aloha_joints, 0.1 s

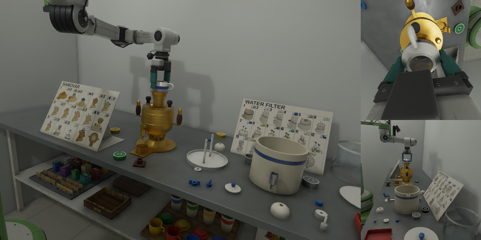R joints -17 85 91 115 -85 -91 -3, 620 -249 314, 0 0 -100, -100 9 0, 89. Torso joints 507. Base. Camera -313 -831 469, 86 42 -28, 46 -88 9
[-0.296, 1.490, 1.594, 2.013, -1.486, -1.587, -0.052, 0.95, 0.507, 0.000, 0.000, 0.000]

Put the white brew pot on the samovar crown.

[-0.296, 1.489, 1.595, 2.012, -1.485, -1.587, -0.052, 1.00, 0.507, 0.000, 0.000, 0.000]
